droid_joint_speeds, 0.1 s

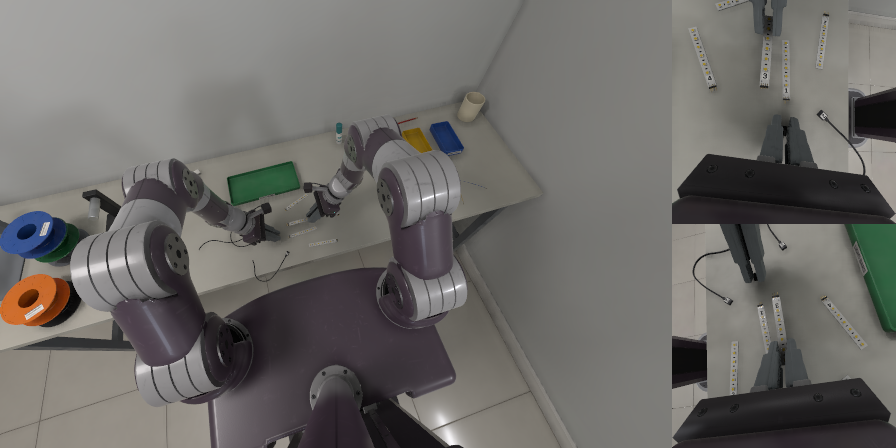R joints 0 43 58 63 -112 -38 -152, 433 -63 39, 0 57 -82, 100 0 0, 11. L joints -1 42 56 69 63 33 25, 404 74 30, -6 -49 -87, -99 10 1, 11. Torso joints 754. Camera 3 -18 849, 42 -13 -90, -29 -96 0

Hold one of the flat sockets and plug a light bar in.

[-0.19, 0.04, 0.04, -0.06, 0.18, 0.06, 0.01, 1.00, -0.02, -0.02, -0.08, -0.02, 0.11, -0.02, 0.18, 1.00, 0.000]
